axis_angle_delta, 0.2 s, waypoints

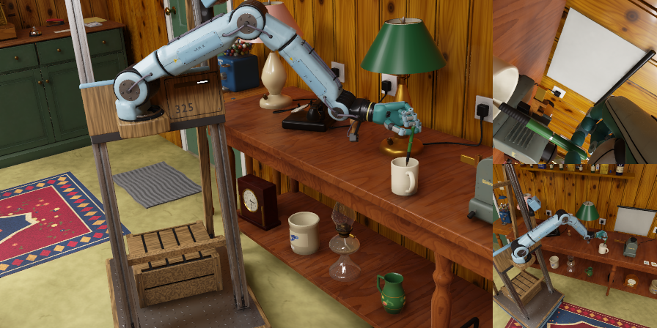R 680 664 959, 97 16 -19, -16 99 0, 0, tips 18 35 107, 19 55 108, 6 44 65, -10 43 57, -22 41 52. Camera 2133 -206 1576, -90 23 -38, 28 96 -8

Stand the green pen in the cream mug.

position: 0.1 0.5 -4.1; thumb: 0.1 0.4 -0.2; index: 0.1 -0.4 -0.1; middle: 0.0 0.0 0.0; ring: 0.0 0.0 0.0; little: 0.0 0.0 0.0
